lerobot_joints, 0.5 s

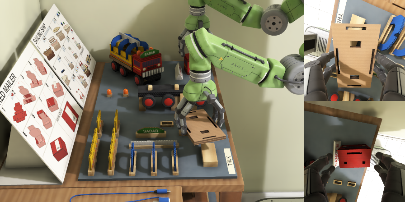R joints 17 -18 54 80 70 -159 -139, 432 -306 98, 0 0 -100, -98 -20 0, 106, tips 18 -61 146, 18 61 146, -18 61 146, -18 -60 146. L joints 8 -4 34 89 104 165 -67, 465 254 83, 0 1 -100, 96 30 0, 91, tips 18 55 147, 18 -52 147, -18 -52 147, -18 55 147. Torso joints 752. Base. Camera 577 1554 833, 2 -89 -46, -100 -1 -3
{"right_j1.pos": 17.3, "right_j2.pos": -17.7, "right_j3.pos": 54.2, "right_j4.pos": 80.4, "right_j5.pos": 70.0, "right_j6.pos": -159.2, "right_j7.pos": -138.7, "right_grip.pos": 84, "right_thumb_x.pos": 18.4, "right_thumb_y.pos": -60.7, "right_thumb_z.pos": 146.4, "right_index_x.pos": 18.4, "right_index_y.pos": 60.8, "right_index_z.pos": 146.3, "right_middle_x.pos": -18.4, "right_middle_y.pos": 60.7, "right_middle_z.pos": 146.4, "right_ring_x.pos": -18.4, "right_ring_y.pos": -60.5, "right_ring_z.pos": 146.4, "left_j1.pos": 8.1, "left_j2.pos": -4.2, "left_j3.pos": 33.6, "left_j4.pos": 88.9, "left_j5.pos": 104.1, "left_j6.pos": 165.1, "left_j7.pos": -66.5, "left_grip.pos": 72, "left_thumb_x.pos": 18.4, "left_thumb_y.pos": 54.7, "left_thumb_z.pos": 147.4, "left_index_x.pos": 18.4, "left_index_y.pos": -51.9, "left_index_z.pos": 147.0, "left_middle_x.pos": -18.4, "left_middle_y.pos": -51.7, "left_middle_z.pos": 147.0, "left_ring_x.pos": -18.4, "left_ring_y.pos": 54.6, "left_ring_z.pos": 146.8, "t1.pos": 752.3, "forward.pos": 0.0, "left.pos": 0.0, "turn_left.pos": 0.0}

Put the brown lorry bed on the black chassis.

{"right_j1.pos": 17.3, "right_j2.pos": -17.7, "right_j3.pos": 54.2, "right_j4.pos": 80.4, "right_j5.pos": 70.0, "right_j6.pos": -159.2, "right_j7.pos": -138.7, "right_grip.pos": 84, "right_thumb_x.pos": 18.4, "right_thumb_y.pos": -61.2, "right_thumb_z.pos": 146.1, "right_index_x.pos": 18.4, "right_index_y.pos": 60.7, "right_index_z.pos": 146.1, "right_middle_x.pos": -18.4, "right_middle_y.pos": 60.9, "right_middle_z.pos": 146.0, "right_ring_x.pos": -18.4, "right_ring_y.pos": -60.5, "right_ring_z.pos": 146.3, "left_j1.pos": -2.4, "left_j2.pos": -0.4, "left_j3.pos": 37.7, "left_j4.pos": 80.9, "left_j5.pos": 104.6, "left_j6.pos": 165.3, "left_j7.pos": -34.7, "left_grip.pos": 60, "left_thumb_x.pos": 18.4, "left_thumb_y.pos": 40.0, "left_thumb_z.pos": 147.9, "left_index_x.pos": 18.4, "left_index_y.pos": -29.8, "left_index_z.pos": 146.0, "left_middle_x.pos": -18.4, "left_middle_y.pos": -29.6, "left_middle_z.pos": 146.0, "left_ring_x.pos": -18.4, "left_ring_y.pos": 28.9, "left_ring_z.pos": 145.9, "t1.pos": 752.3, "forward.pos": -0.1, "left.pos": 0.1, "turn_left.pos": 0.0}
